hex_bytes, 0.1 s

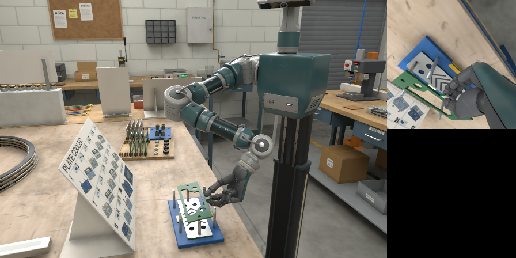R 44 463 728, -91 17 -38, 17 98 2, 0, tips 15 40 124, 24 54 125, 6 54 125, -10 42 56, -22 42 51. Base. Camera 545, 0 32 95, 100 0 0

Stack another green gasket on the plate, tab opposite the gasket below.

7FC80F807800800800FFF800800800800800800800800800800800800800800800800800800
